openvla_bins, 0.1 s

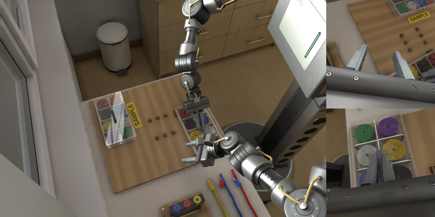R 168 73 1230, 24 94 26, -94 29 -20, 11. L 92 168 1034, -68 23 70, 27 -80 53, 56. Base. Camera 1852, 0 -55 -83

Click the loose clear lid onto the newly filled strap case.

128 128 128 128 128 128 12 128 128 128 128 128 128 131 128 128 128
